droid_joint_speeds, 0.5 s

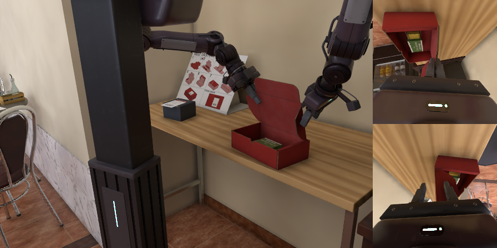R joints 19 95 -81 109 -1 7 26, 319 -384 149, 41 36 -84, -88 39 -26, 46. L joints 39 5 -64 68 -55 -16 1, 411 -187 166, -9 -66 -75, 88 -41 25, 3. Torso joints 932. Base. Camera -665 -568 481, 79 52 -33, 53 -85 -6

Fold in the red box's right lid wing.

[-0.04, -0.18, -0.03, -0.21, 0.23, 0.41, -0.01, 0.80, 0.00, 0.00, 0.00, 0.00, 0.00, 0.00, 0.00, 1.00, 0.000, 0.000, 0.000, 0.000]
